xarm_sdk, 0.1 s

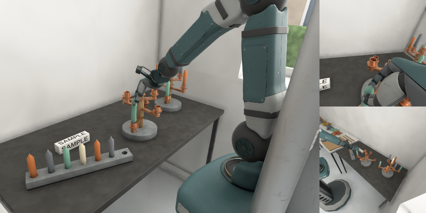R 561 40 992, 24 40 -88, 86 -52 0, 7, tips 15 31 124, 15 62 125, 7 44 63. Base. Camera -144 509 1342, 69 -60 -40, -63 -77 7
arm.set_servo_cartesian([560.9, 39.8, 991.7, -179.9, -27.9, 58.7])
arm.set_gripper_position(63)
arm.move_thumb(15.1, 30.7, 124.1)
arm.move_index(15.4, 61.5, 125.0)
arm.move_middle(6.8, 44.1, 63.3)
base.move(0.0, 0.0, 0.0)

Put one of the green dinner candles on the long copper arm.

arm.set_servo_cartesian([560.9, 39.9, 986.6, -180.0, -27.9, 58.7])
arm.set_gripper_position(0)
arm.move_thumb(16.1, 41.9, 121.1)
arm.move_index(17.4, 51.6, 121.7)
arm.move_middle(6.7, 44.1, 63.2)
base.move(-0.2, 0.0, 0.0)
